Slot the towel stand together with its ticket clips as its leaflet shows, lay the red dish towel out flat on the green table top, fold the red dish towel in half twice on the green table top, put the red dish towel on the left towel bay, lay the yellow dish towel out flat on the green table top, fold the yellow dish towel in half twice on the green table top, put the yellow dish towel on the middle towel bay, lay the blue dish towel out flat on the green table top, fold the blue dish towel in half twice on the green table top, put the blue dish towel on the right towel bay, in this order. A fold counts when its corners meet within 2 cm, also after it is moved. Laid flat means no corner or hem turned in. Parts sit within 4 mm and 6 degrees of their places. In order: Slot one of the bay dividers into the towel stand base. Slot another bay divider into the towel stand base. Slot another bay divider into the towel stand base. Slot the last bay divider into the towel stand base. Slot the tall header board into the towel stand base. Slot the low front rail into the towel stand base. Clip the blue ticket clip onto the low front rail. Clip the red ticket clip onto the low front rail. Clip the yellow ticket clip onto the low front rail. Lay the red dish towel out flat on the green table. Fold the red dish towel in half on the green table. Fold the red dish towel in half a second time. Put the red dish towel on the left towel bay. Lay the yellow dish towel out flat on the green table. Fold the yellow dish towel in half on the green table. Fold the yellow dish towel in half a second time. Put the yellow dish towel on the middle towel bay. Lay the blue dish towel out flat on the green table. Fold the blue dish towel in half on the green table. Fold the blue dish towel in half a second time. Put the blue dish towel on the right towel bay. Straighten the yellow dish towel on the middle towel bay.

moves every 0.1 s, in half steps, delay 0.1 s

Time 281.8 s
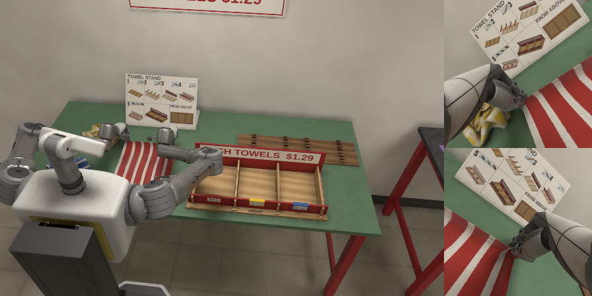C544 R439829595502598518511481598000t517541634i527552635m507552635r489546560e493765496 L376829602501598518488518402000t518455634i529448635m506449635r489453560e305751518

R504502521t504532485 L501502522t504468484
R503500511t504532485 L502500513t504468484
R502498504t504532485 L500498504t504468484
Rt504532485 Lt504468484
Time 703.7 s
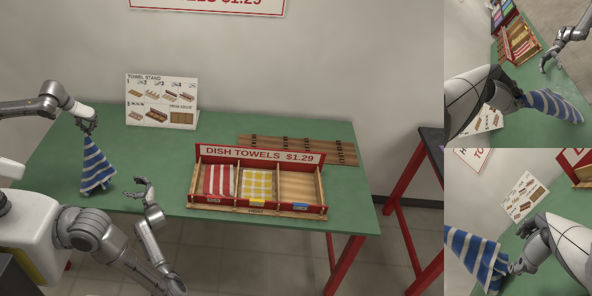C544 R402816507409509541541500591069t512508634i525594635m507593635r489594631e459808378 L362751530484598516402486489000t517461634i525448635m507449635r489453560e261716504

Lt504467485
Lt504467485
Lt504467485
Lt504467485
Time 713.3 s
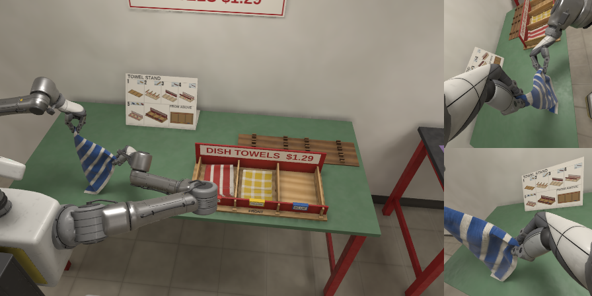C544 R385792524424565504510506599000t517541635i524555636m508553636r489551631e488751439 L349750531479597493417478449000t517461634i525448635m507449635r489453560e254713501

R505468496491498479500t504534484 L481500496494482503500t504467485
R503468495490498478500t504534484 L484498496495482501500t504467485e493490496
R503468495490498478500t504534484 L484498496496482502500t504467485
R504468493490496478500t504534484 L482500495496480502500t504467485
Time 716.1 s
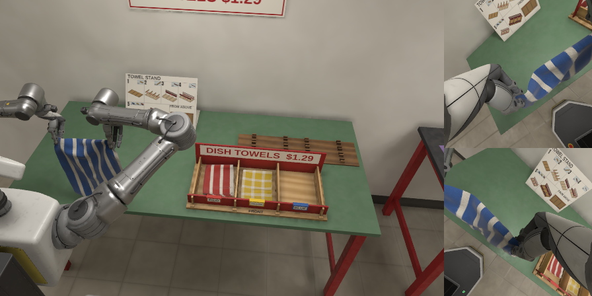C544 R391755511495589454499546589000t517541635i524555636m508553636r489551631e469692461 L333755518495589455481455413000t517460634i525448635m507449635r489453560e244708495

Rt504534484 Lt504468485
R501500498t504534484 L502498497t504468485
Rt504534484 Lt504468485
Rt504534484 Lt504468485
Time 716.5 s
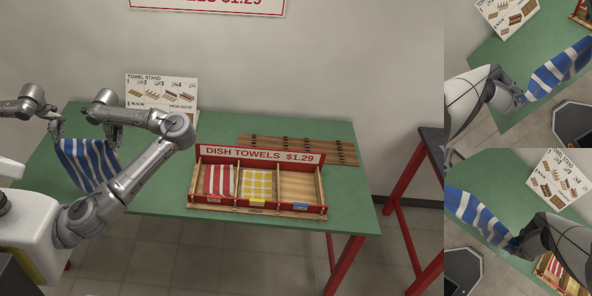C544 R391755511495589454499546589000t517541635i524555636m508553636r489551631e469692461 L333755518495589455481455413000t517460634i525448635m507449635r489453560e244708495

Rt504534484 Lt504468485
Rt504534484 Lt504468485
Rt504534484 Lt504468485
Rt504534484 Lt504468485
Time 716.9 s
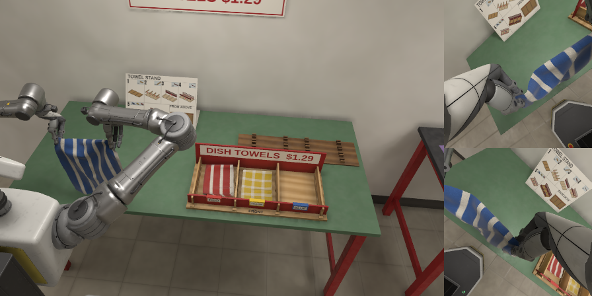C544 R391755511495589454499546589000t517541635i524555636m508553636r489551631e469692461 L333755518494589455481455413000t517460634i525448635m507449635r489453560e244708495

Rt504534484 Lt504468485
Rt504534484 Lt504468485
Rt504534484 Lt504468485
Rt504534484 Lt504468485
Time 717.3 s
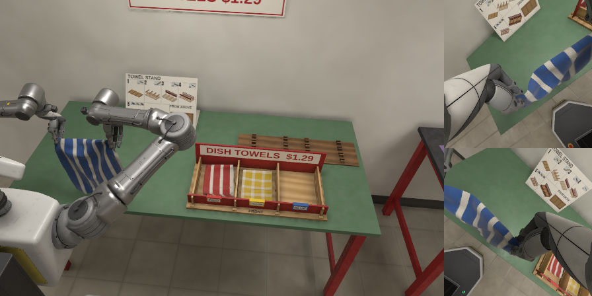C544 R391755511495589454499546589000t517541635i524555636m508553636r489551631e469692461 L333755518494589455481455413000t517460634i525448635m507449635r489453560e244708495

Rt504534484 Lt504468485
Rt504534484 Lt504468485
Rt504534484 Lt504468485
Rt504534484 Lt504468485
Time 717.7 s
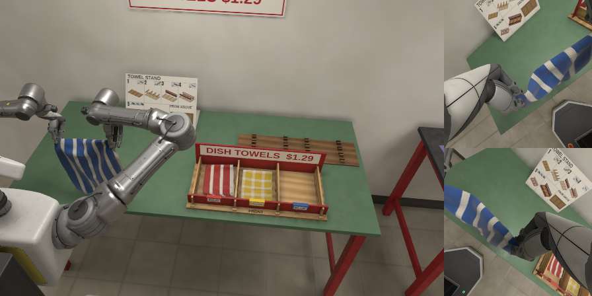C544 R391755511495589454499546589000t517541635i524555636m508553636r489551631e469692461 L333755518494589455481455413000t517460634i525448635m507449635r489453560e244708495

Rt504534484 Lt504468485
Rt504534484 Lt504468485
Rt504534484 Lt504468485
Rt504534484 Lt504468485
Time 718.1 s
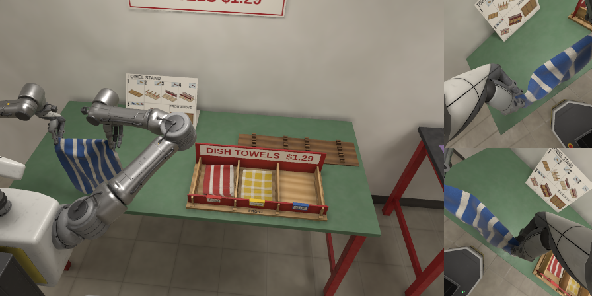C544 R391755511495589454499546589000t517541635i524555636m508553636r489551631e469692461 L333755518494589455481455413000t517460634i525448635m507449635r489453560e244708495

Rt504534484 Lt504468485
Rt504534484 Lt504468485
Rt504534484 Lt504468485
Rt504534484 Lt504468485
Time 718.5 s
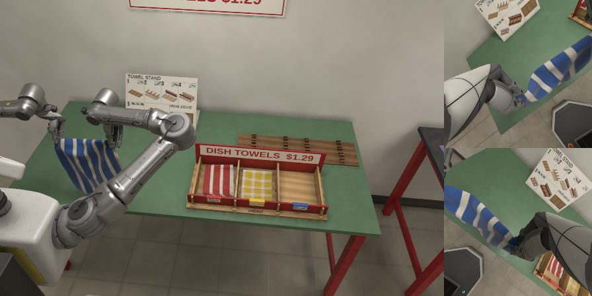C544 R391755511495589454499546589000t517541635i524555636m508553636r489551631e469692461 L333755518494589455481455413000t517460634i525448635m507449635r489453560e244708495

Rt504534484 Lt504468485
Rt504534484 Lt504468485
Rt504534484 Lt504468485
Rt504534484 Lt504468485
Rt504534484 Lt504468485
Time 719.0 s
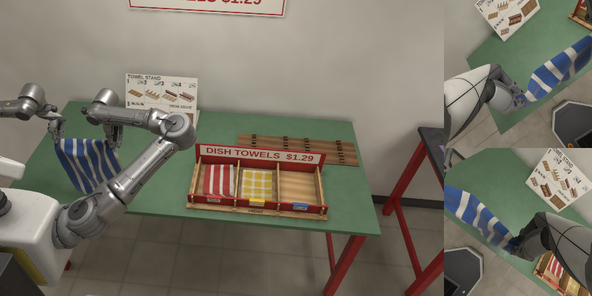C544 R391755511495589454499546589000t517541635i524555636m508553636r489551631e469692461 L333755518494589455481455413000t517460634i525448635m507449635r489453560e244708495

Rt504534484 Lt504468485
Rt504534484 Lt504468485
Rt504534484 Lt504468485
R499498495t504534484 L499498495t504468485
R498498487t504534484 L498498487498500499500t504468485
R498498476497500501500t504534484 L495498476496500500500t504468485
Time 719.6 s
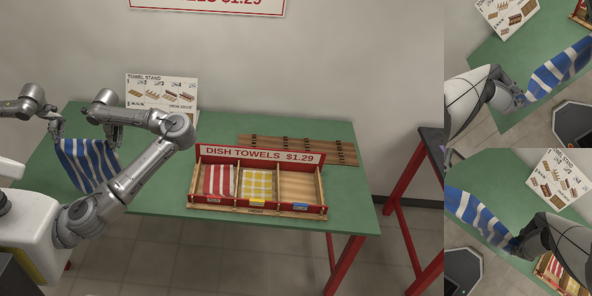C544 R391755511495589454499546589000t517541635i524555636m508553636r489551631e469692461 L333755518494589455481455413000t517460634i525448635m507449635r489453560e244708495

R495498465495500501500t504534484 L495498465495500501500t504468485
R494496455493500500500t504534484e502490492 L494498455495500501500t504468485
R494498450493500500500t504534484e503488490 L491498451493500500500t504468485
R492498449493502500500t504534484 L490498448490500501500t504468485
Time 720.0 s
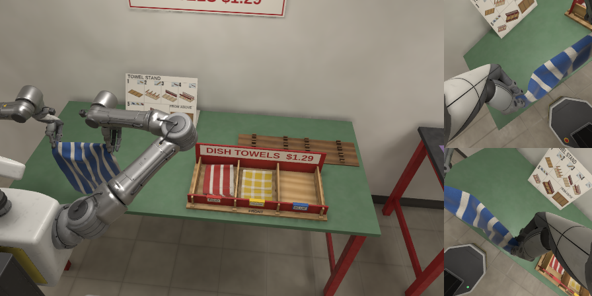C544 R390755504495587452499548587000t517541635i524555636m508553636r489551631e470691459 L332755511494588452481452414000t517459634i525448635m507449635r489453560e242707494

R492498449493502500500t504534484 L492500449492500502500t504468485
R494500450493500500500t504534484 L494502450493500500500t504468485
R495504453492500502500t504534484 L495504453491500499500t504468485
R494508455492500502500t504534484 L493508457490500501500t504468485
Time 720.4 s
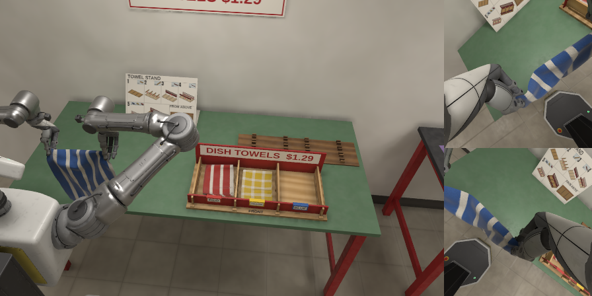C544 R389755493494585447500553585000t517541635i524555636m508553636r489551631e472689456 L331755500494585448481447417000t517459634i525448635m507449636r489453560e240706492

R494512458490500501500t504534484 L493512459492500502500t504468485
R494516462491500499500t504534484 L496516463493500500500t504468485
R496520468493500500500t504534484 L496520468493500500500t504468485
R495526476t504534484 L495526476495500501500t504468485
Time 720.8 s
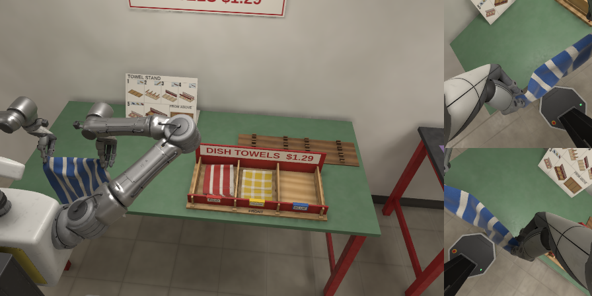C544 R388757485493581442499558582000t517541635i524555636m508553636r489551631e473690455 L330758491493582443482443420000t517459634i525447635m507449636r489453560e238707492

R498532487497500501500t504534484 L497532485t504468485
R500538493t504534484 L500536493t504468485
R501540498t504534484 L501538498498500499500t504468485
R500540500t504534484 L500540500t504468485
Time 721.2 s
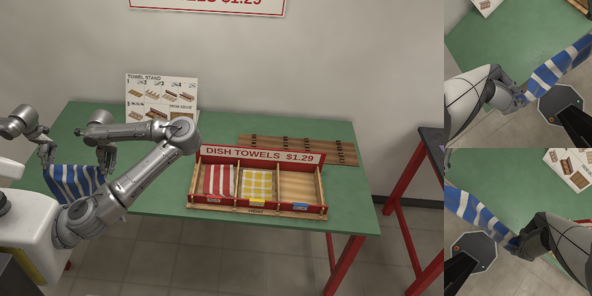C544 R388764481493580440499560580000t517541635i524555636m508553636r489551631e474693456 L329765488493580441482440422000t517459634i525447635m507449636r489453560e238711492

R500540500t504534484e498522512 L500542500t504468485
R500540500t504534484e499520511 L500540500t504468485
R500540500t504534484 L500540500t504468485
R500540500t504534484 L500538500t504468485
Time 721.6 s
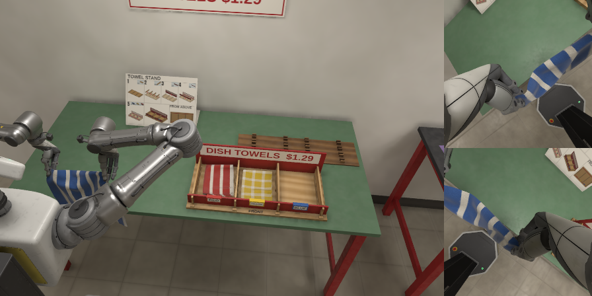C544 R388773482493580440499560580000t517541635i524555636m508553636r489551631e474698458 L329774489493580440482440422000t517459634i525447635m507449636r489453560e238717493

R500536500t504534484 L500536500t504468485e499522502
R500528500t504534484 L500528500t504468485e503514502
R498516499t504534484 L498518499t504468485
R499508497t504534484 L499510497t504468485
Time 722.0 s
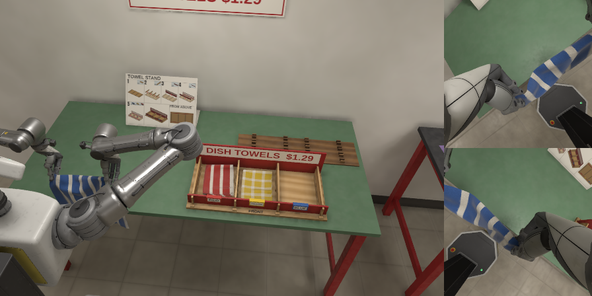C544 R388781482493580440499560580000t517541635i524555636m508553636r489551631e474703461 L329781489493580440482440422000t517459634i525447635m507449636r489453560e238722494

R499502497t504534484 L499502497t504468485
Rt504534484 Lt504468485
Rt504534484 Lt504468485
Rt504534484 Lt504468485
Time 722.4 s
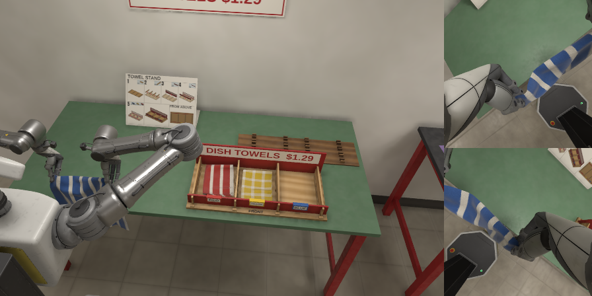C544 R388783482493580440499560580000t517541635i524555636m508553636r489551631e474704461 L329783489493580440482440422000t517459634i525447635m507449636r489453560e238723493

Rt504534484 Lt504468485
Rt504534484 Lt504468485
Rt504534484 Lt504468485
Rt504534484 Lt504468485
Rt504534484 Lt504468485
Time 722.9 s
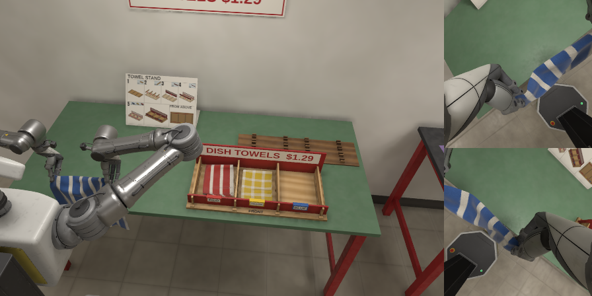C544 R388782482493580440499560580000t517541635i524555636m508553636r489551631e474704461 L329783489493580440482440422000t517459634i525447635m507449636r489453560e238723493

Rt504534484 Lt504468485
R500502500t504534484 L500502500t504468485
R501506503t504534484 L500506504t504468485
R501514510t504534484 L501512510502500501500t504468485
R504520516t504534484 L502520517t504468485
R505526524503500499500t504534484 L501526522503500499500t504468485
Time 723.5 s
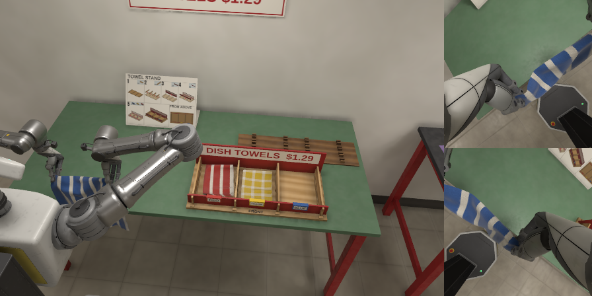C544 R388784483493580440499560580000t517541635i524555636m508553636r489551631e474705461 L329784490493580440482440422000t517459634i525447635m507449636r489453560e238724494

R506528526t504534484 L503528527504498500500t504468485
R505528531504500500500t504534484 L503526532504498500500t504468485
R506526533505500499500t504534484 L503524534505500499500t504468485
R506524538507500500500t504534484 L504524537505500499500t504468485
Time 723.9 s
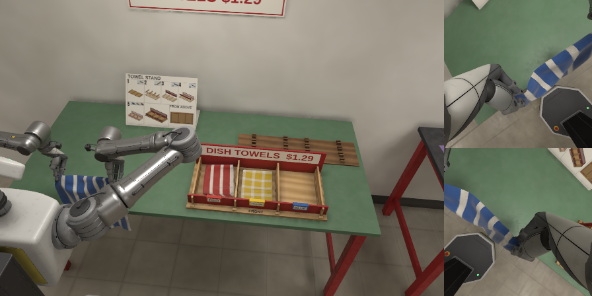C544 R389790490493581442499558581000t517541635i524555636m508553636r489551631e473710463 L330790497493581442483442421000t517459634i525447635m507449636r489453560e239728494

R505522540507500500500t504534484 L503522539507500500500t504468485
R505522540507500500500t504534484 L505522540507500500500t504468485
R505520540507500500500t504534484 L504522541507500500500t504468485
R506520538507500500500t504534484 L504520541507500500500t504468485
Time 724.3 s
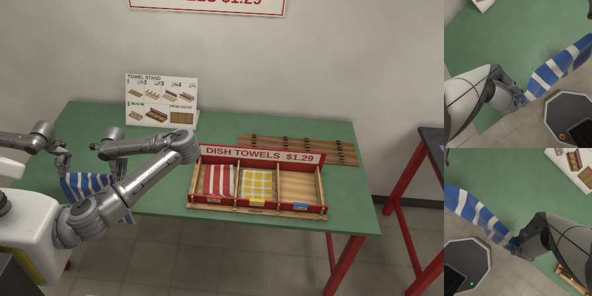C544 R390796499494583445499555584000t517541635i524555636m508553636r489551631e471714466 L331796506493583445482445418000t517459634i525447635m507449636r489453560e241732495

R507520541508500498500t504534484e490512513 L505520540508500498500t504468485
R505520540508500498500t504534484e490512513 L506520538510500499500t504468485
R505520540510500499500t504534484e491516511 L505520540510500499500t504468485
R505520540512500500500t504534484 L505520540511500497500t504468485
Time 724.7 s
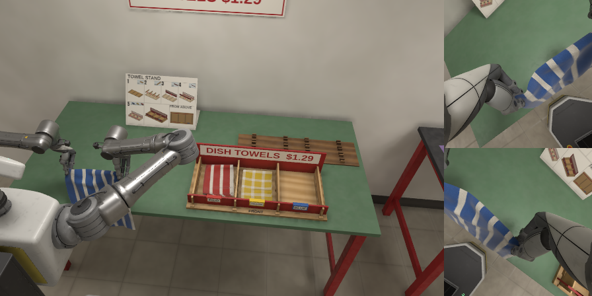C544 R392801508495586449499551586000t517541635i524555636m508553636r489551631e469717468 L332800515494586450482449416000t517459634i525447635m507449636r489453560e243735496

R505520540512500500500t504534484 L505520540511500497500t504468485
R506520538510500499500t504534484 L505520540512500500500t504468485
R505520540511500497500t504534484 L505520540512498500500t504468485
R505520540511500497500t504534484 L505518540511498497500t504468485
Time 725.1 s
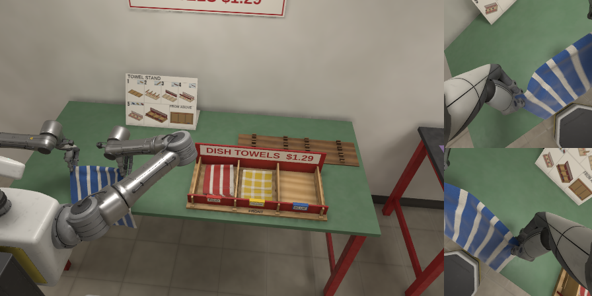C544 R392805517495589455499545589000t517541635i524555636m508553636r489551631e468721470 L333805524494589455481455413000t517459634i525447635m507449636r489453560e245738497

R505520540512502500500t504534484 L505518540511500497500t504468485
R505518540512502500500t504534484 L505520540510500499500t504468485
R505518540510500499500t504534484 L505520540510500499500t504468485
R506518538510500499500t504534484 L504518537513500498500t504468485
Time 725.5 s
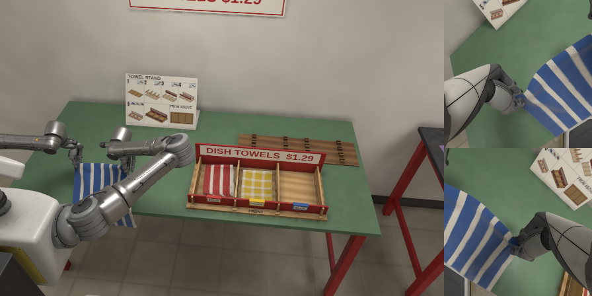C544 R394810527496593462500538593000t517541635i524555636m508553636r489551631e466725472 L334810534495593462481462409000t517460634i525448635m507449635r489453560e248741498

R505518535512500500500t504534484e486514513 L503518534513500498500t504468485
R504516532513500498500t504534484e489514512 L504516532510500499500t504468485e516512504
R504514532511500497500t504534484 L504516532510500499500t504468485e518512505
R505516531510500499500t504534484 L504514532511500497500t504468485e514512503
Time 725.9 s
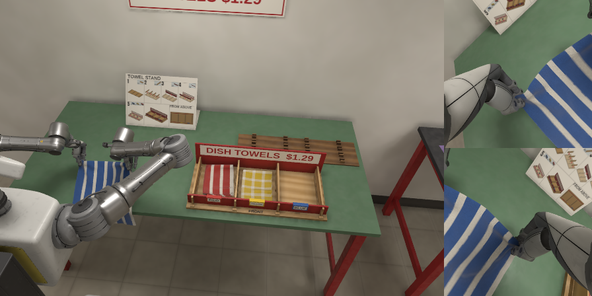C544 R395814536497595469500531595000t517541635i524555636m508553636r489551631e463728474 L335814543496595469481469407000t517460634i525447635m507449635r489453560e250744498

R504516532510500499500t504534484 L503516532510500499500t504468485
R503516532510500499500t504534484 L504516532510500499500t504468485
R504516532510500499500t504534484 L504516532510500499500t504468485
R504516532512500500500t504534484 L504516532511500497500t504468485
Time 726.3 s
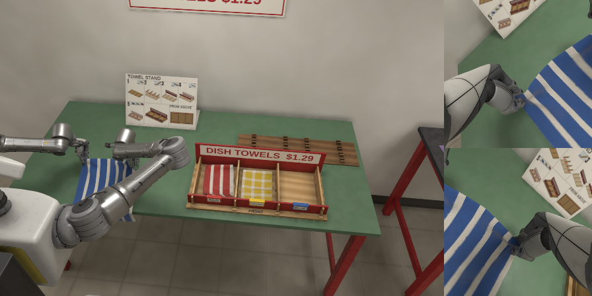C544 R396818544498597475501525597000t517541635i524555636m508553636r489551631e461732476 L336818551497597476480475405000t517460634i525447635m507449635r489453560e253747499

R503516532512500500500t504534484 L503516532511498497500t504468485
R505516528510500499500t504534484 L504516530510500499500t504468485
R503514527508500498500t504534484 L503514527510500499500t504468485
R503510523507500500500t504534484 L502510520508500498500t504468485
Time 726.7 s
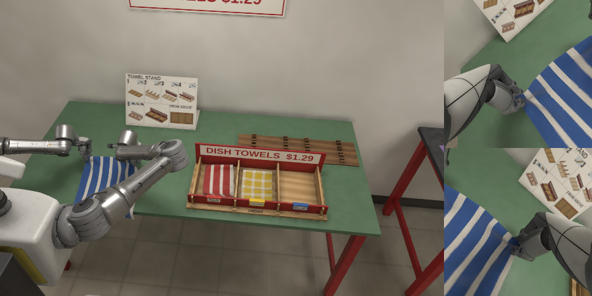C544 R396823551498598482500518598000t517541635i524555636m508553636r489551631e459737476 L337822558498598482480482404000t517460634i525448635m507449635r489453560e255751499

R502506513t504534484 L502506513505500499500t504468485
R500502504504500500500t504534484 L500502507t504468485
Rt504534484 Lt504468485
Rt504534484 Lt504468485
